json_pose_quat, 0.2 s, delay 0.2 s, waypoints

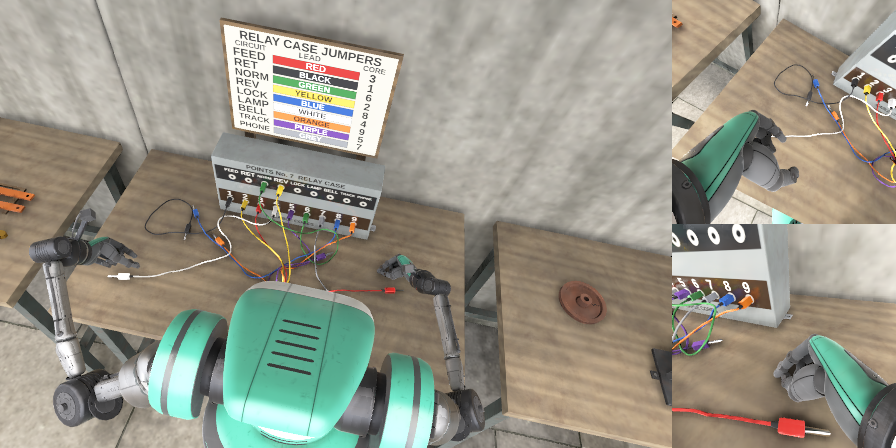R 531 -177 863, -4 64 -77, 100 6 0, 0, tips 10 50 118, 22 51 125, 6 44 68, -10 42 60, -21 40 55. L 310 505 1023, 12 -73 -67, -67 -56 48, 28, tips 15 -17 124, 15 -76 125, 6 -43 74, -10 -40 66, -22 -39 59. Base. Camera -199 -31 2055, 60 2 -80, 18 -98 11
{"right": {"position": [0.531, -0.177, 0.863], "rotation": [0.248, -0.645, -0.685, -0.232], "gripper": 0.000, "thumb": [0.010, 0.050, 0.118], "index": [0.022, 0.051, 0.125], "middle": [0.006, 0.044, 0.068], "ring": [-0.010, 0.042, 0.060], "little": [-0.021, 0.040, 0.055]}, "left": {"position": [0.310, 0.505, 1.023], "rotation": [0.352, 0.861, -0.309, 0.199], "gripper": 0.028, "thumb": [0.015, -0.017, 0.124], "index": [0.015, -0.076, 0.125], "middle": [0.006, -0.043, 0.074], "ring": [-0.010, -0.040, 0.066], "little": [-0.022, -0.039, 0.059]}, "base": [0.000, 0.000, 0.000]}

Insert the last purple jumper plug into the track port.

{"right": {"position": [0.536, -0.150, 0.879], "gripper": 0.024, "thumb": [0.011, 0.020, 0.122], "index": [0.019, 0.074, 0.127], "middle": [0.006, 0.044, 0.074], "ring": [-0.010, 0.041, 0.063], "little": [-0.021, 0.040, 0.057]}, "left": {"gripper": 0.027, "middle": [0.006, -0.044, 0.074], "ring": [-0.010, -0.040, 0.065], "little": [-0.022, -0.039, 0.060]}}
